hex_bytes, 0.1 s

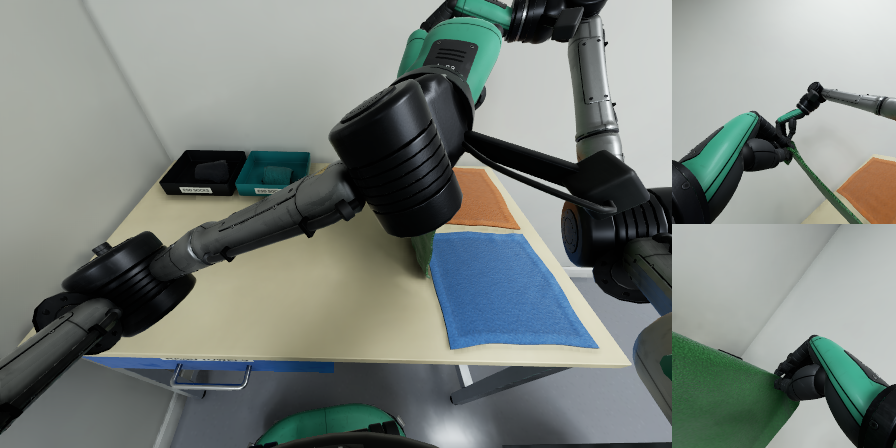R 163 120 540, -61 75 25, -69 -66 29, 0, tips 14 38 125, 21 54 127, 2 52 127, -13 48 122, -28 49 110. L 143 111 304, 34 61 72, -27 79 -54, 0, tips 14 -46 125, 23 -54 127, 2 -49 126, -12 -47 121, -28 -49 109. Base. Head -8 42. Camera 1328, 1 73 68, 100 -1 0

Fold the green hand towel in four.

81F8028A9800800800FFF80080080080080080080080080080080080080080080079B88283A79380D7FAFEB800800800800800800800800800800800800800800800800800800800800
